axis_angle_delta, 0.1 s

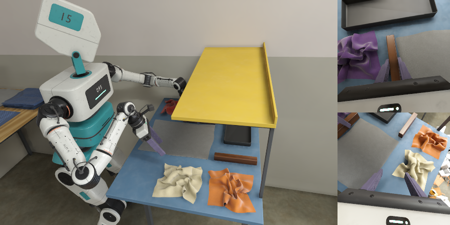R 459 -86 119, 43 20 -88, 42 -91 0, 80. L 572 318 22, 42 0 -91, 0 -100 0, 30. Base. Camera 793 -906 841, -27 81 -52, 96 27 -9

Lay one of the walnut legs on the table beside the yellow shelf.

right position: 0.0 0.0 0.0
left position: 0.0 -0.1 0.2; rotation: -0.04 0.01 -1.00 0.2; gripper: 0.0
base: 0.0 0.0 0.0
